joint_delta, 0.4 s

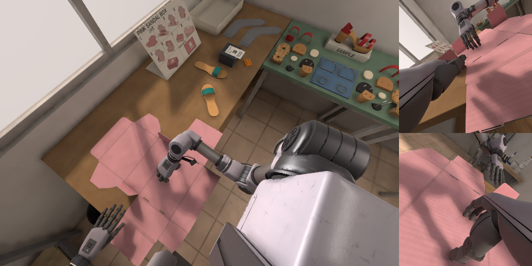R joints -5 -6 103 -149 92 101, 350 -34 837, 0 0 -100, 15 99 0, 72, tips 17 3 124, 24 89 125, 5 91 125, -15 92 122, -37 92 108. L joints 5 32 65 -90 83 75, 416 298 827, 7 -32 -95, -19 93 -33, 26, tips 55 -104 74, 30 -140 101, 5 -150 106, -20 -145 97, -44 -122 85. Torso joints 503. Base. Camera 192 -46 1591, 20 -30 -93, -83 -56 0

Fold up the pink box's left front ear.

R497504486502487493496t499504501i500500501m500499501r500500500l500500500 L211628660736380404501t500500500i501497496m500497495r500500500l500500500
